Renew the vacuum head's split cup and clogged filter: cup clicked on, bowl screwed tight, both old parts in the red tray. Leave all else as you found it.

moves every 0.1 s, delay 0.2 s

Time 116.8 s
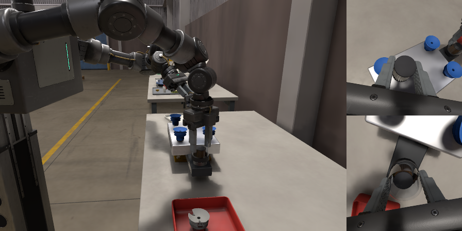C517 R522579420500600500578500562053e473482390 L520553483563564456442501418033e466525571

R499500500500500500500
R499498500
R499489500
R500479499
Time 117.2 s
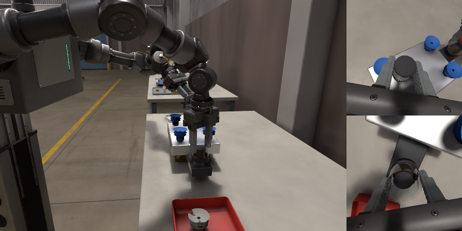C517 R522579420500600500578500562053e473482389 L520553483563564456442501418033e466525571

R500470500
R498467499500502500500
R487470491500506500500
R476479481500510500500
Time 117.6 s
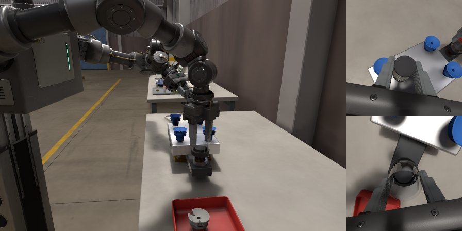C517 R522573420500600500578500562053e472477389 L520553483563564456442501418033e466525571

R469493474500514501500
R469505474500518501500
R476514480500520501500
R483518487500521501500
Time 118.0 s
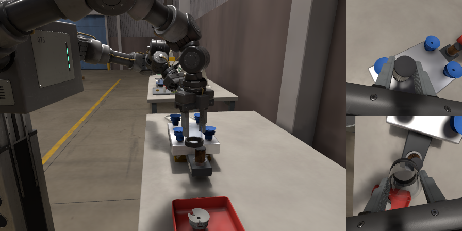C517 R515564414501600500585499553053e469469378 L520553483563564456442501418033e466525571

R488520491500521501500
R489520492500521500500
R488519491500520500500
R488518491500520500500
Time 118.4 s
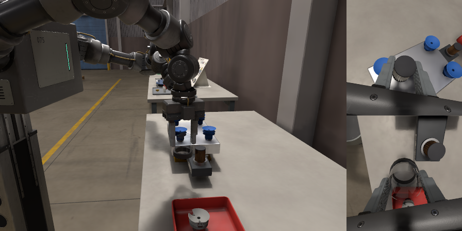C517 R507570408500600500596500528053e468473368 L520553483563564456442501418033e466525571

R488520491500520500500
R489523492500519500500
R492532495500513500500
R496538497500507500500
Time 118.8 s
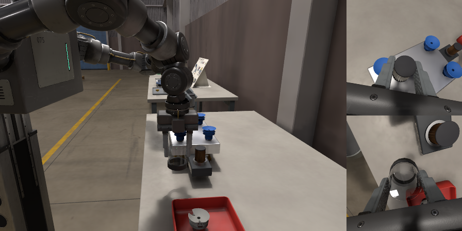C517 R503578405500600500600500501053e468479363 L520553483563564456442501418033e466525571

R498536499
R500528500
R500519501
R499513500
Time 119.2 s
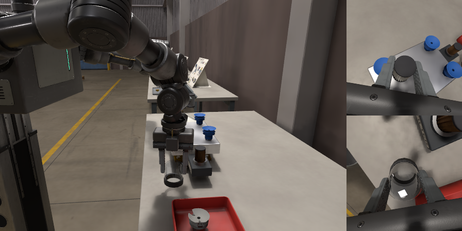C517 R501591403500600500599500489053e470489361 L520553483563564456442501418033e466525571

R499507500
R500503500
hold
hold
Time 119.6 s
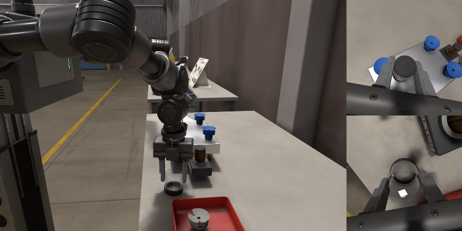C517 R500597403500600500599500489053e470493362 L520553483563564456442501418033e466525571

hold
R500500500500501500514
R500500500500501500513
hold
hold
